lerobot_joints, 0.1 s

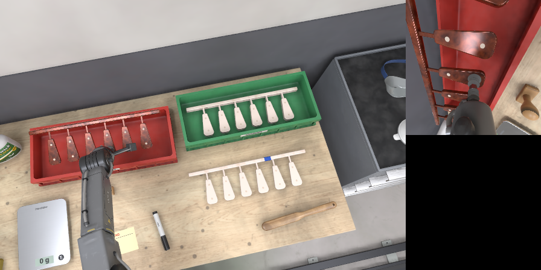R joints -28 44 -16 76 7 33 -103, 704 192 111, 49 5 -87, -76 -46 -46, 0. Torso joints 515. Base. Camera 372 -93 1170, 32 -3 -95, -9 -100 0
{"j1.pos": -28.2, "j2.pos": 44.2, "j3.pos": -15.5, "j4.pos": 75.6, "j5.pos": 7.0, "j6.pos": 32.5, "j7.pos": -103.1, "grip.pos": 0, "t1.pos": 514.8, "forward.pos": 0.0, "left.pos": 0.0, "turn_left.pos": 0.0}

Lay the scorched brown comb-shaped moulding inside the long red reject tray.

{"j1.pos": -25.4, "j2.pos": 49.7, "j3.pos": -12.9, "j4.pos": 67.4, "j5.pos": 8.3, "j6.pos": 43.1, "j7.pos": -104.0, "grip.pos": 0, "t1.pos": 514.9, "forward.pos": 0.0, "left.pos": -0.2, "turn_left.pos": 0.0}
